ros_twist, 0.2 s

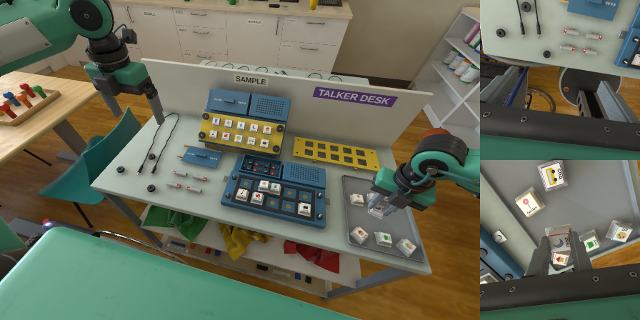R 469 -286 76, -1 0 -100, -31 -95 0, 27. L 446 364 278, 0 0 -100, 0 -100 0, 110. Base. Camera 129 20 568, 63 17 -76, 26 -97 0

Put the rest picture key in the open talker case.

right_twist: {linear: {x: 0.011, y: 0.224, z: -0.002}, angular: {x: -0.02, y: 0.01, z: -1.17}}
right_gripper: {position: 0.021}
left_twist: {linear: {x: 0.000, y: 0.000, z: 0.000}, angular: {x: 0.00, y: 0.00, z: 0.00}}
left_gripper: {position: 0.110}
cmd_vel: {linear: {x: 0.000, y: 0.000}, angular: {z: 0.00}}
